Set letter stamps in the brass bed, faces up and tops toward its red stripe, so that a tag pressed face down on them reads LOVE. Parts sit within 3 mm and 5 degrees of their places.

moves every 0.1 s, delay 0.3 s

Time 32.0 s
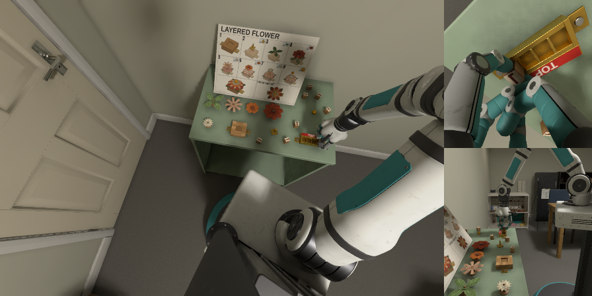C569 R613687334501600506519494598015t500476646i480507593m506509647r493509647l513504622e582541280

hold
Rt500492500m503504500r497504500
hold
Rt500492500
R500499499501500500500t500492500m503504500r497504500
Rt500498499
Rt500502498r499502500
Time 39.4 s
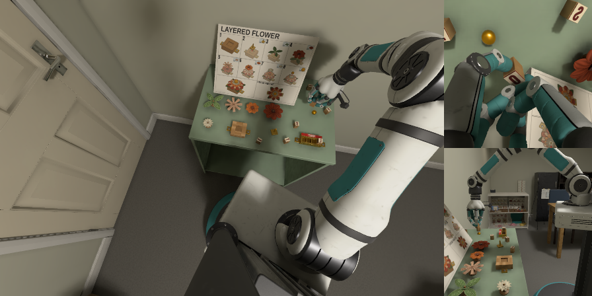C569 R607675373482598506424482562016t500475647i480507593m507510648r494509647l513504622e583552295

R502501449496539503500
R501503455497535503500
R501509466498526502500
R501513478498517501500
R501509489499508501500
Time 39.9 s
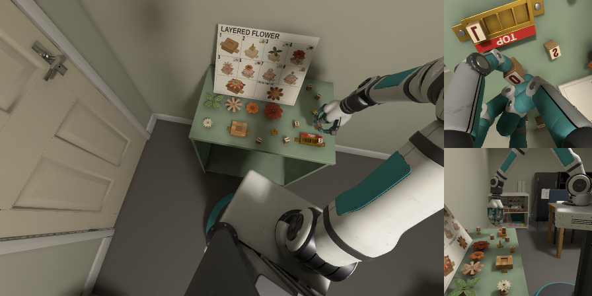C569 R608675345486598512492487599016t500475647i480507593m507510648r494509647l513504622e581539278

R500502496499502500500
R500499498
hold
R500500499
R500505501497499501500
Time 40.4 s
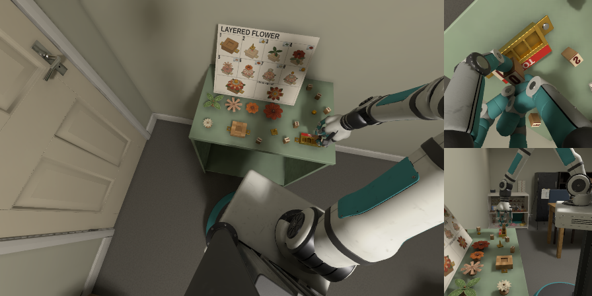C569 R608679335487598513521490597016t500475647i480507593m507510648r494509647l513504622e581537274

R501509502495499501500
R501510501496499501500
R500507500
R500505498500500500500
R500503499
